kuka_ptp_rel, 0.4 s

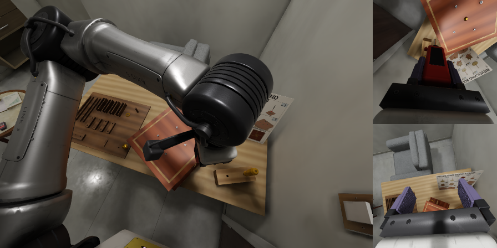R joints 129 -2 -96 46 -87 85 -132, 647 30 726, 64 0 -77, 0 -100 0, 94. L joints 106 17 -76 123 -67 96 44, 315 3 479, 0 0 -100, 90 43 0, 42. Torso joints 437. Base. Head 17 63. Camera 220 19 766, 43 13 -89, 30 -95 0

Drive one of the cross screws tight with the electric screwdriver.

R: PTP_REL {A1 -4.48, A2 0.67, A3 0.64, A4 1.46, A5 2.59, A6 1.19, A7 2.86}
R: GRIP(48.0)
L: PTP_REL {A1 -0.87, A2 16.12, A3 3.91, A4 8.39, A5 3.74, A6 3.65, A7 -3.20}
L: GRIP(32.4)
